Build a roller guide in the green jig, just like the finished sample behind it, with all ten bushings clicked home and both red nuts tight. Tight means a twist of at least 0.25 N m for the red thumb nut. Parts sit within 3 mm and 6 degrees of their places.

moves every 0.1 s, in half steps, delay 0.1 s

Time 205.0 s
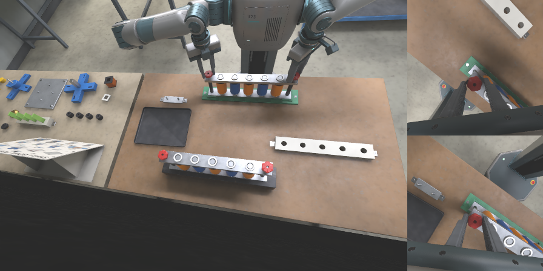C566 R476669393500600500598500519036e398624419 L565669378499600500423500436046e643570393

R498498501500662500500e500458526 L499500498498644501463e525564443
R498498501500664500500 L499500498498656501500
R498498501500664500500e500460526 L499500498498662501500
R497498503500664500500 L496500498498662501500
R497498503500664500500e503460526 L496500498498664501500e514564447
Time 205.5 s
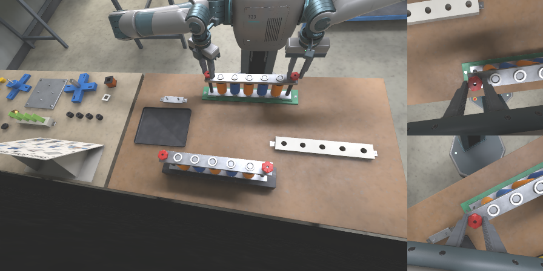C566 R476669393500600500553500415036e398615424 L566669379500600501407500537036e648583382

R497498503500664500500 L493500498498664504500
R495498504500664500500e503460526 L492500499498664504500e509562454
R495498504500664500500 L492500499500664503500
R495498504500664500500e506460526 L490500500500664503500e503562456
R495498504500664500500 L488500502500664503500e500562459
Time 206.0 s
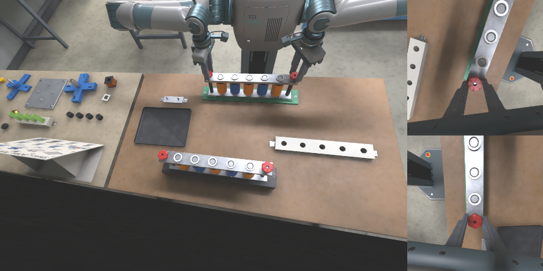C566 R476669393500600500448500415036e399607429 L566669378501600500491500600036e650595373

R495498507500664500500 L490500503500664503500e501562460
R495498507500664500500 L491500505500664503500e497562461
R495498507500664500500 L491500505500664503500e495562463
R497498505500664500500 L491500505501664502500e495562463
R497498505500664500500 L493500504501664502500e492562465
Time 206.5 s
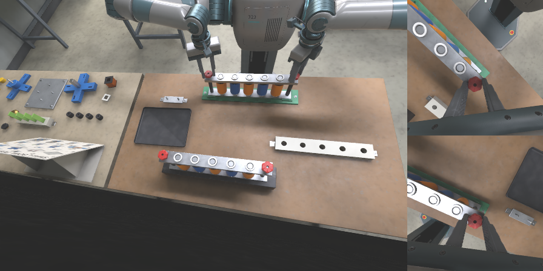C566 R476669393500600499400500498036e400601433 L566669378500600499579500561036e649603368

R498498507500664500500 L494500505501664502500e491562466
R498498507502664499500 L494500505501664502500e488564466
R499498506502664499500 L494500505501664502500e483564467
R499498506502664499500 L494500505501664502500e482564468
R500498503500664500500 L497500505501664502500e482562471
